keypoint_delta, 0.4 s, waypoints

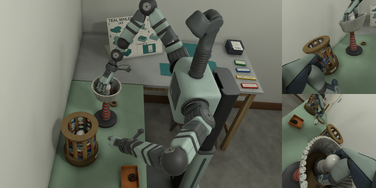R -66 1120 1132, 0 100 0, -54 0 -84, 53, tips 13 7 105, 17 72 105, 4 72 106, -10 72 102. L 22 1158 814, 16 89 42, 94 0 -35, 31, tips 13 -10 91, 13 -70 91, 5 -36 62, -8 -34 55. Base. Camera 1368, 8 70 71, 99 -11 0

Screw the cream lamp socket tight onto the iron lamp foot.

R501501501434499512562499488t500500500i500500500m500500500r500500500 L500500500504500498495500501t500501500i500500500m500500500r500500499 B500500500
